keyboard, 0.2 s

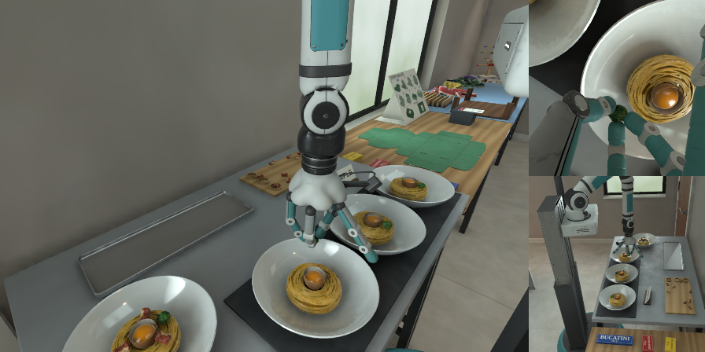R 88 362 432, 0 100 0, -84 0 -54, 14, tips 0 -15 147, 109 -36 133, 9 13 147, -9 12 147, -106 -34 135. Base. Camera 456, -1 46 89, 100 3 0

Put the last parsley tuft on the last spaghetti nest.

> d9 f2 s45 q14 x14
